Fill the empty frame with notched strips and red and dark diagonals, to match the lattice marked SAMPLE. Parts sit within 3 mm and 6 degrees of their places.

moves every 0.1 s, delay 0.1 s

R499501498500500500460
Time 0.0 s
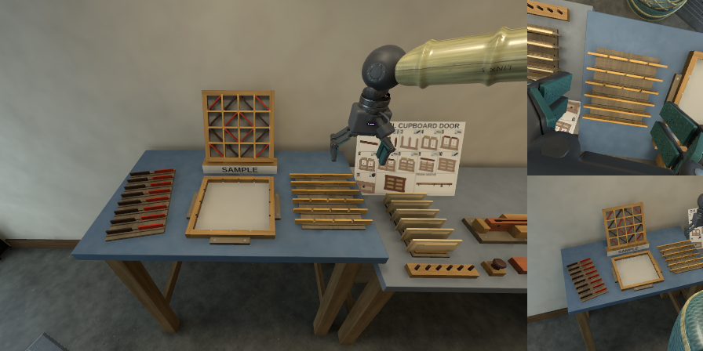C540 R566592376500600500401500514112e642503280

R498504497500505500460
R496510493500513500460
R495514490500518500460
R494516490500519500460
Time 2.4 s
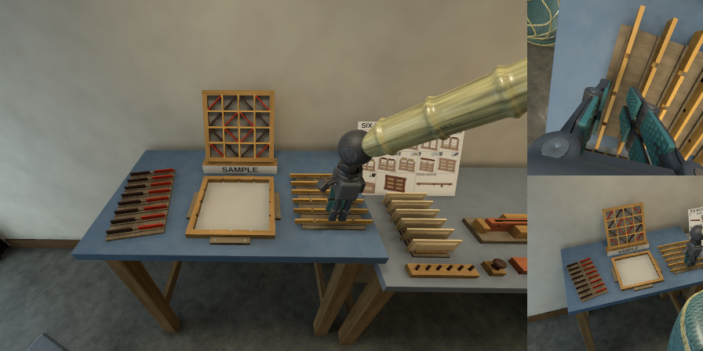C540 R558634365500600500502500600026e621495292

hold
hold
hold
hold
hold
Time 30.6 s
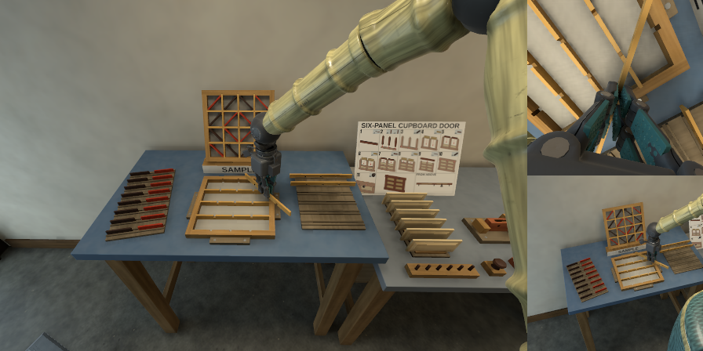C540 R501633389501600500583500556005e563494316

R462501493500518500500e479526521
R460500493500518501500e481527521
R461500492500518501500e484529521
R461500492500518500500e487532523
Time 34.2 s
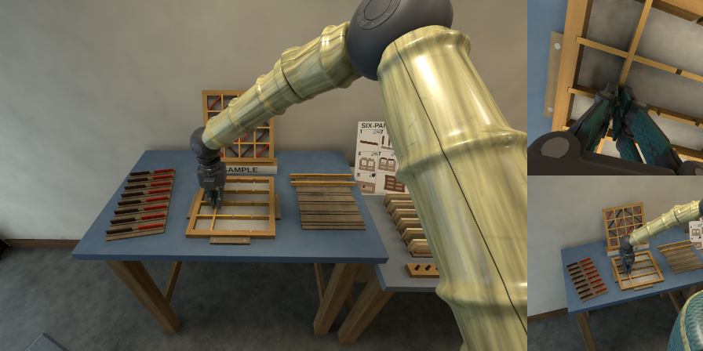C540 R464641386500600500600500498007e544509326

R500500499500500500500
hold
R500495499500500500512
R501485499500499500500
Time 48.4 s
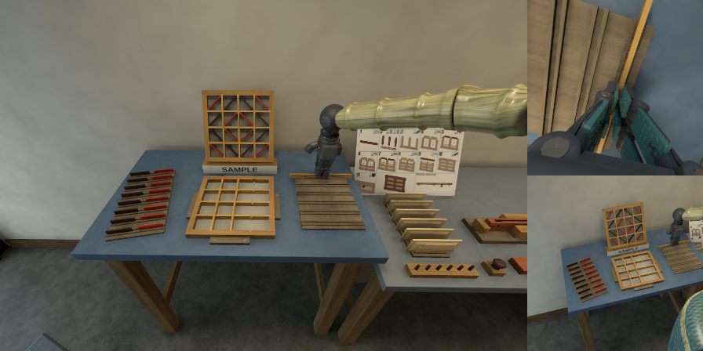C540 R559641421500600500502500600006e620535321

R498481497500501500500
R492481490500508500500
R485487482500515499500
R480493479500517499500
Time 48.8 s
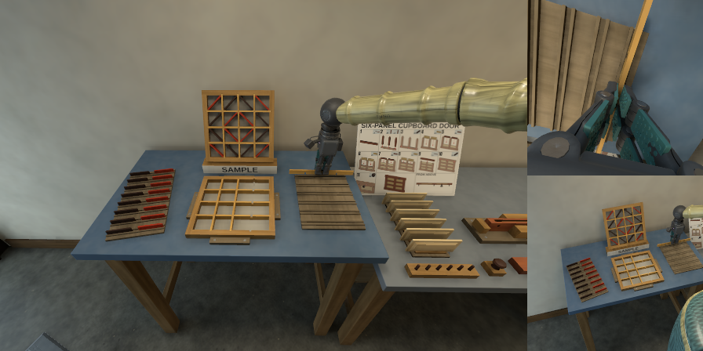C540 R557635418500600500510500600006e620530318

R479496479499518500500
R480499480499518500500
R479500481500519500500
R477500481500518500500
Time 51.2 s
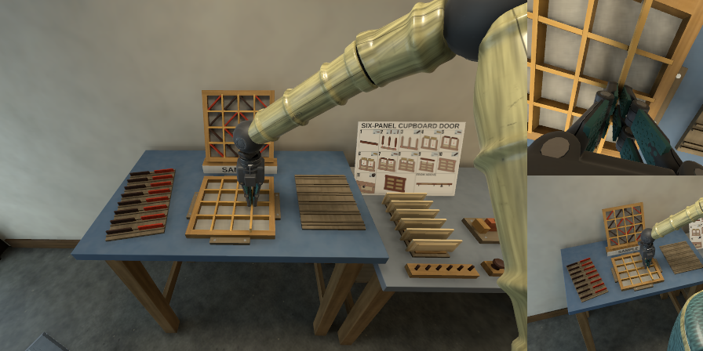C540 R494636383500600500600500498006e570502321

hold
R499501504
R499502508
R499503506
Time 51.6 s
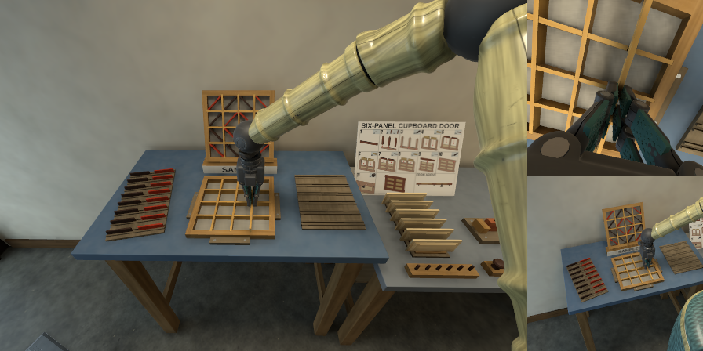C540 R494636384500600500600500498006e570503322

R499502501
R499502498501500500500
hold
R500501499
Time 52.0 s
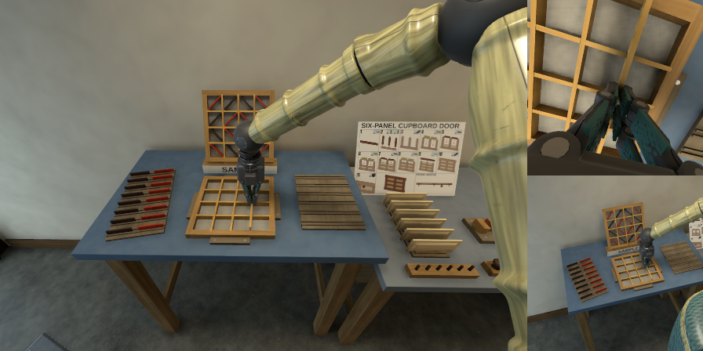C540 R494637385500600500600500498006e570503322

R500502500
hold
R499502500
R498504499
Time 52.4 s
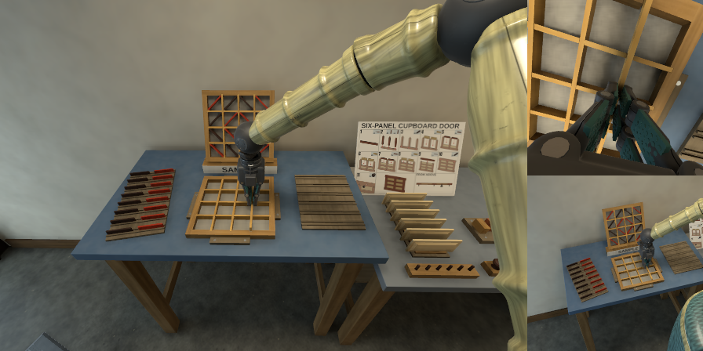C540 R494637386500600500600500498006e570504322

R499506499
R499506499
R500505498
R500505498e499523514
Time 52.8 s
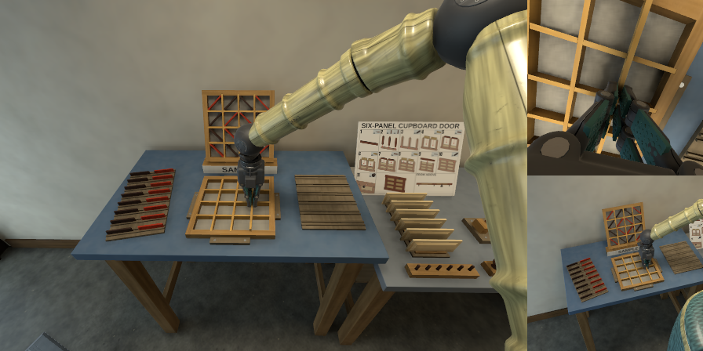C540 R494640386500600500600500498006e569505323

R499506499e498523515
R499504499
hold
hold
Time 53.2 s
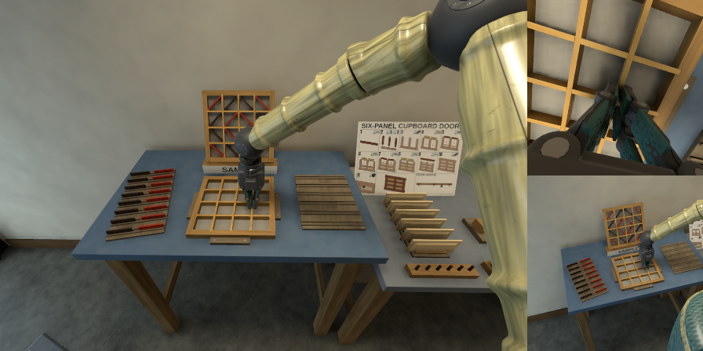C540 R494642385500600500600500498006e568505323

hold
R499500499500500500510
R499500499500500500508
hold
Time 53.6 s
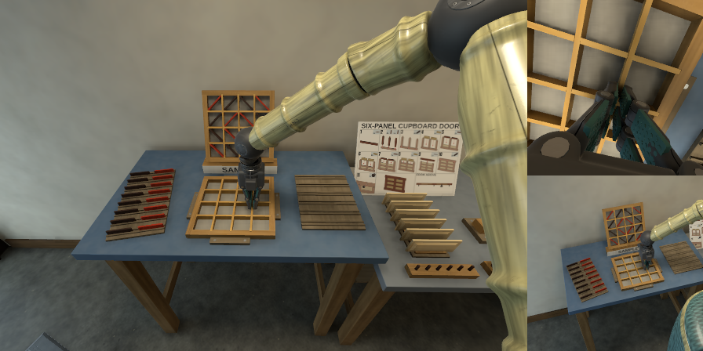C540 R494642385500600500600500498011e568505323

hold
R499499499500500500512
R499492499
R499484499
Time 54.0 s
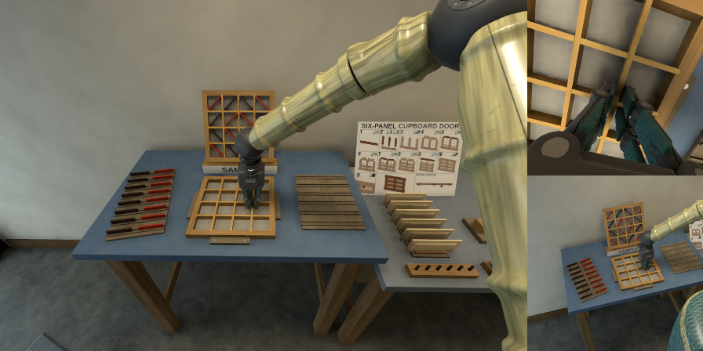C540 R494641385500600500600500498019e569505323

R500474499
R501468499
R502465499
R505467498
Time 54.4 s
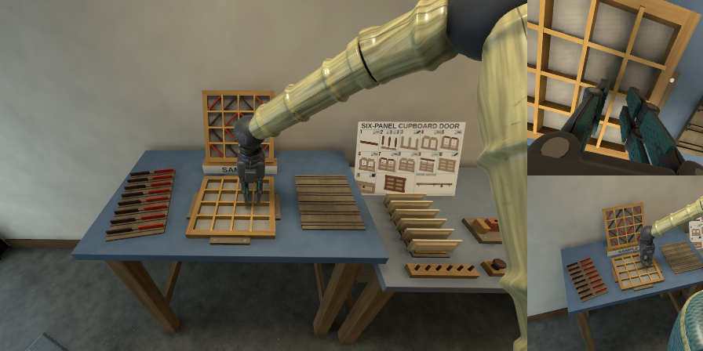C540 R494629386500600500600500498026e573499318

R512477499
R516488499e513513507
R511496499
R503499499
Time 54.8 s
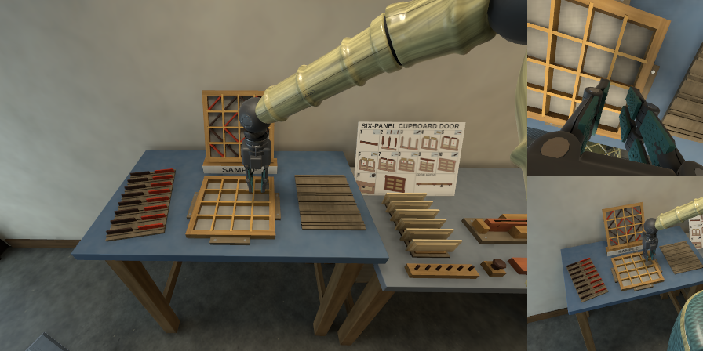C540 R499620385500600500600500498026e578495314

hold
hold
hold
B501500506
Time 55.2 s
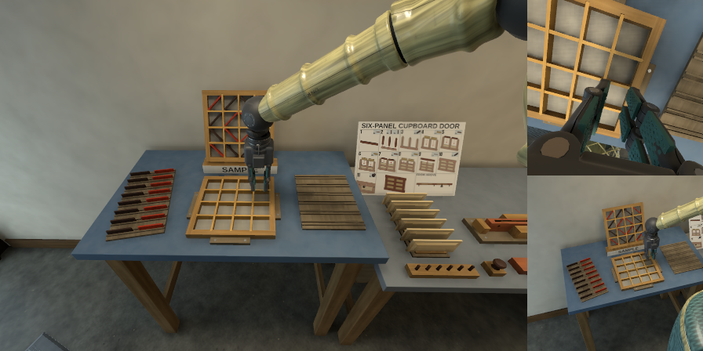C540 R500620385500600500600500498026e578495314

B502500518
B503500531
R497501499 B504500542
R497500499 B505500552
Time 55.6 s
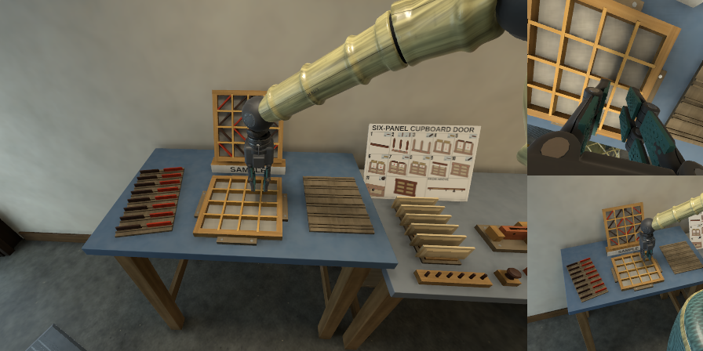C540 R500621385500600500600500498026e576495316

R497500499 B507501562
B508501569
B508501572
B509501575
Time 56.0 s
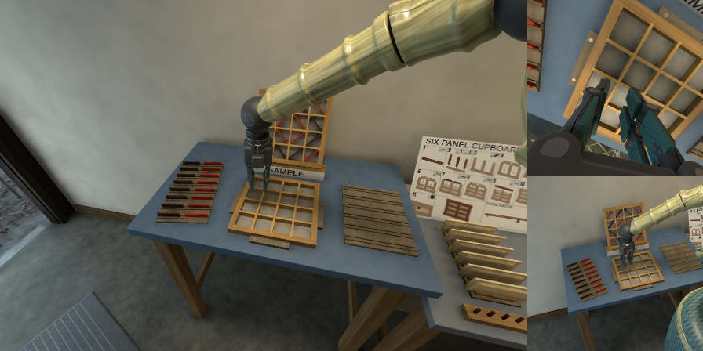C540 R499621385500600500600500498026e574495317

B508501574
R498500499 B507501571
B507501567
R499499498 B507501561
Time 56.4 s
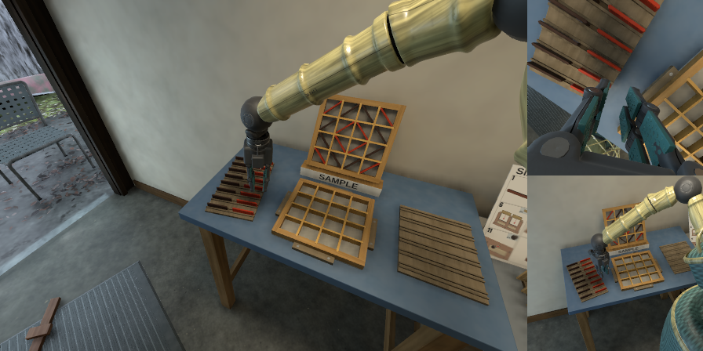C540 R499621385500600500600500498026e575495317

B505501552
R497502500 B502501544
B501501533
R474504502 B501502518
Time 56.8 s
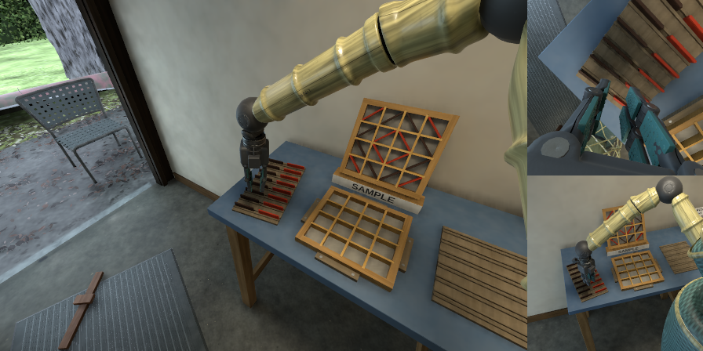C540 R489621387498600500600502498026e552498320

hold
R487501500
R502498499
hold
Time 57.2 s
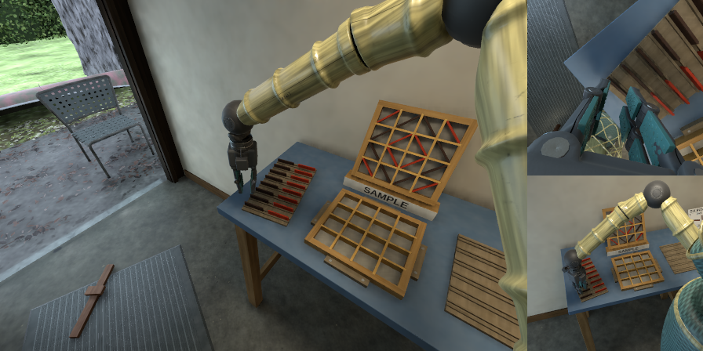C540 R487622387501600500600499498026e556498320

hold
hold
hold
hold
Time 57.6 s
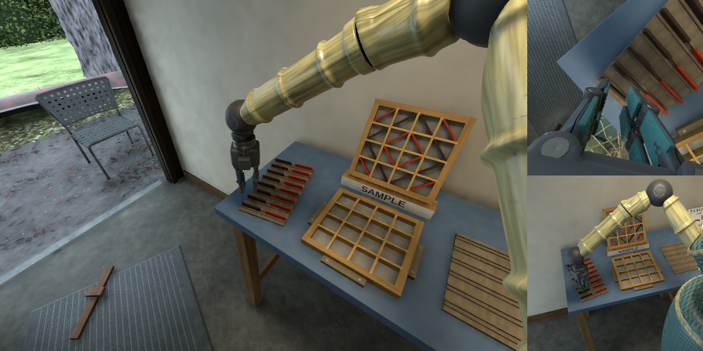C540 R486622387500600500600500498026e554498319

hold
hold
R503502494499493499500 B500500500
R509502489498485499500
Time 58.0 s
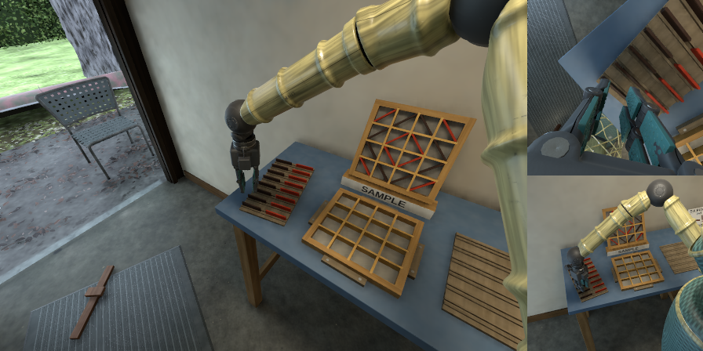C540 R487622387500600500600500499026e555498319

R513502490497482500500
R513503493496482500500
R510504493496483499500
R508502492497483499500
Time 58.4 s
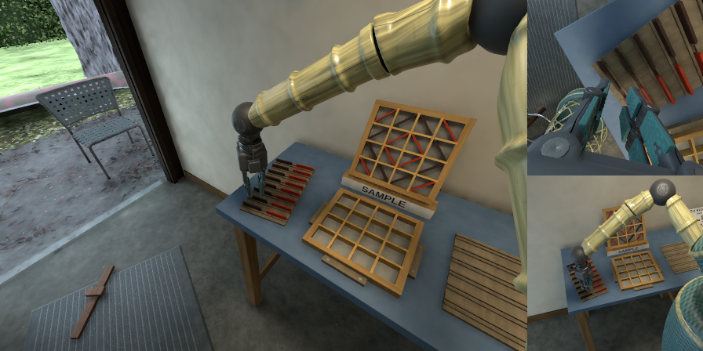C540 R493623382501600495597500526026e564502321

R510503492497482498500
R511505493497482498500
R510505493497483498500
R510504492497483498500
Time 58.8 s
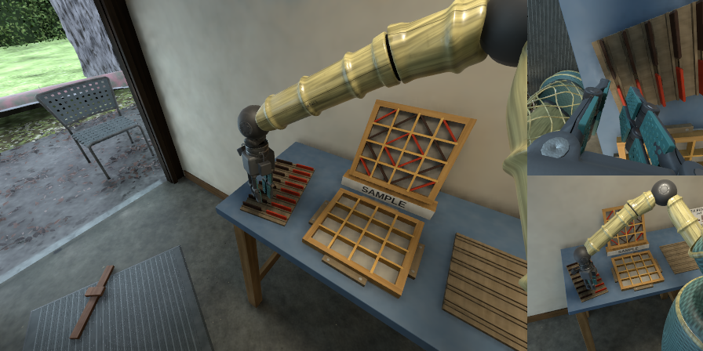C540 R498625379505600492586500551026e570505322

R510504492497482498500
R510506493497482498500
R510507493497483497500e541518498
R509508493498483497500e539517498
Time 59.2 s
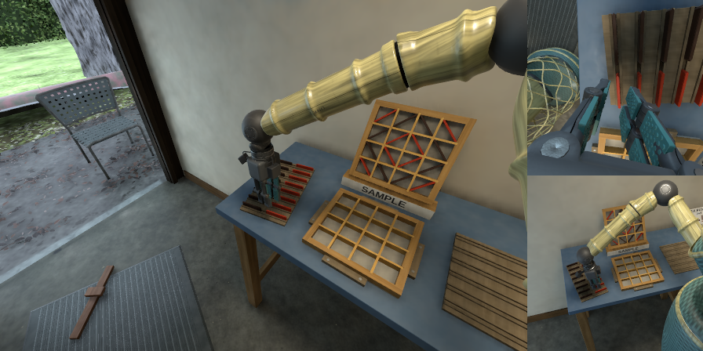C540 R504627375511599489569500572026e573507322

R507508494498483497500
R507510495498483497500
R505513497499488498500
R502513498500494499500
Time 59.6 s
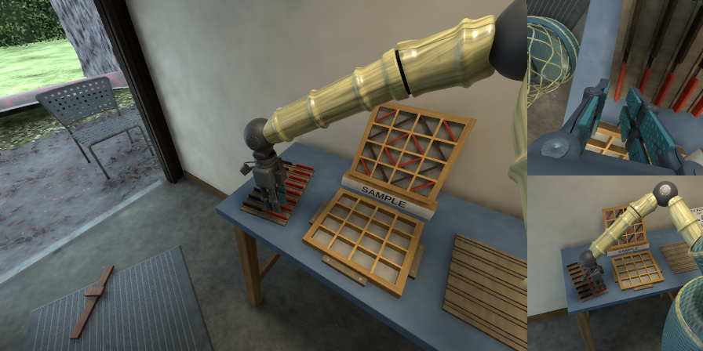C540 R508631373517598490549500587026e575510323

R499508499500498499500
hold
hold
R498499500500500500500
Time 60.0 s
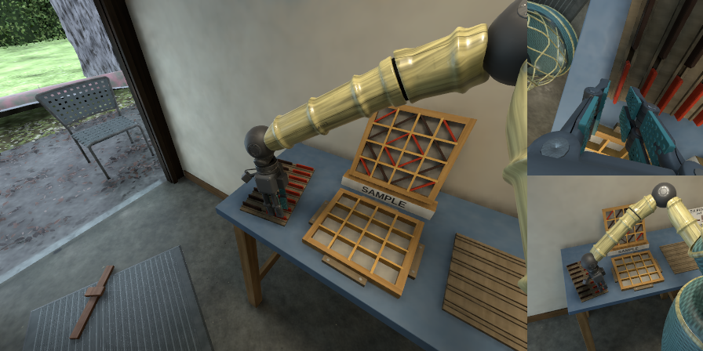C540 R509634372518598491546500589026e574511324

R498501500
R498509503
R497516505500499500500
R497515504
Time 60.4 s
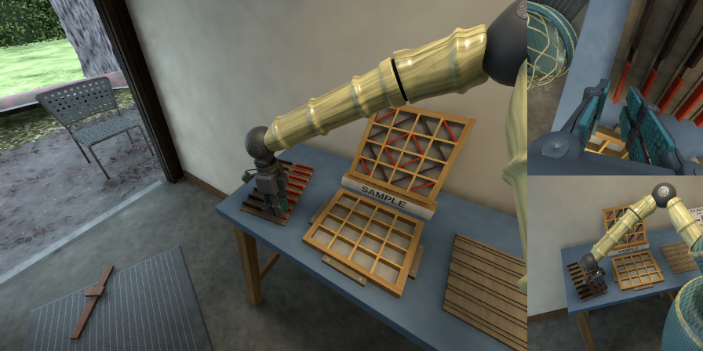C540 R509637373518598491546500589026e574513326

R498510501
hold
hold
hold
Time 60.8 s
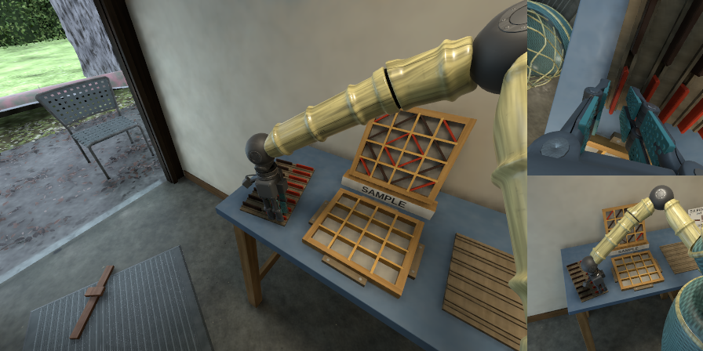C540 R509640373518598491545500589026e573514327

R498500501500500500474
hold
hold
hold
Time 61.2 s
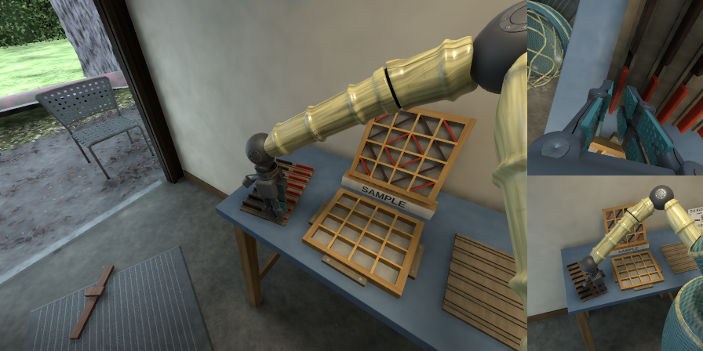C540 R509640374518598491545500589005e574514327

hold
hold
R497495500
R497486500
R502482497500504500500
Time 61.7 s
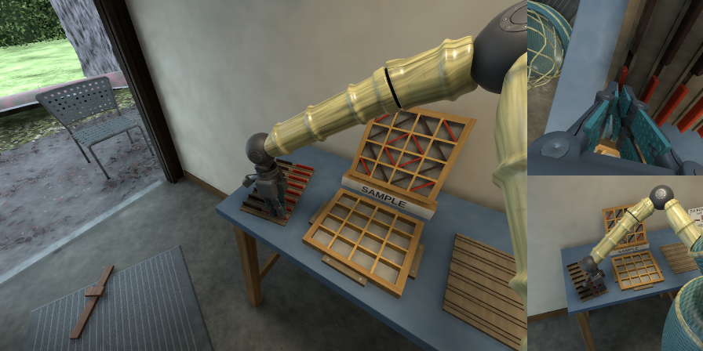C540 R509639373518598491545500589005e574513325

R510485491500511501500
R515490487500515501500
R517494485500516501500
R517497485501517501500
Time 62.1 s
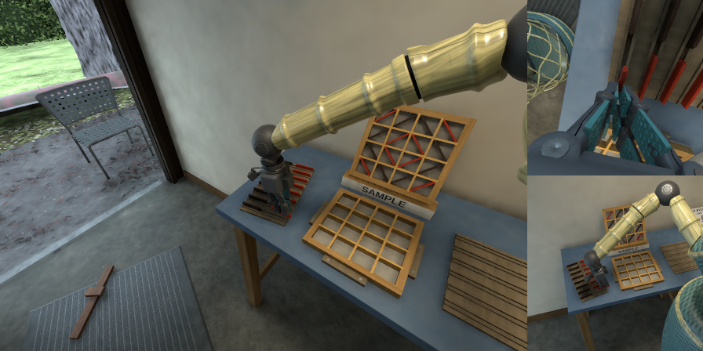C540 R514633369515598489560500580005e581508320

R517498485501518501500
R517499485500517501500
R518500486500517501500
R517500486501517501500
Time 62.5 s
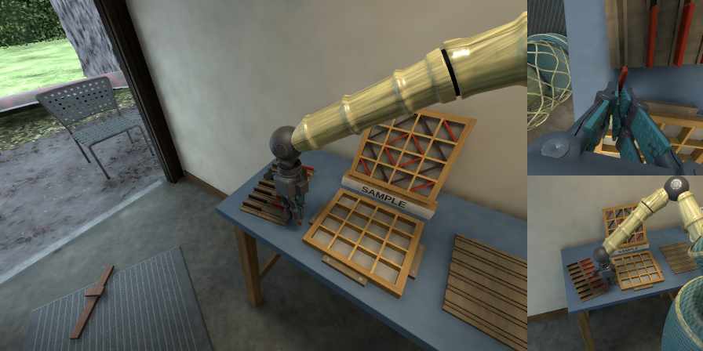C540 R523632362510599487579500562005e591504313

R517500485501517500500
R516499485501517500500e550509476
R517500486501517500500e550509475
R517500486502517500500
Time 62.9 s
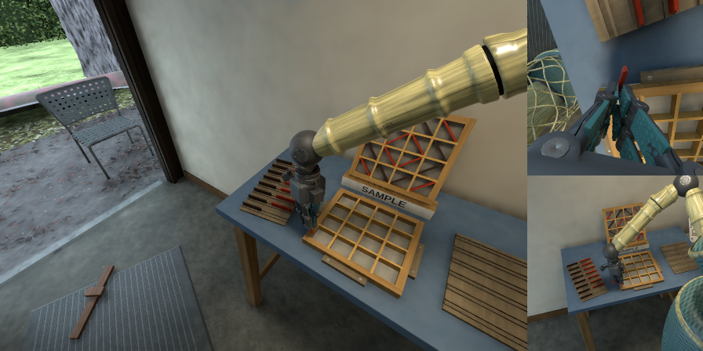C540 R532632356506599486592500539005e598499305

R516501486502516500500
R514501488501515500500
R511502491501512500500
R506503494500507500500
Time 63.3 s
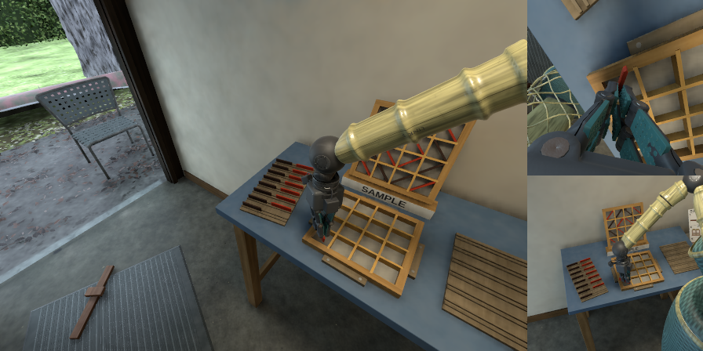C540 R540633350502599488599500516005e603496298

R500501498500503500500
R497499501
hold
hold
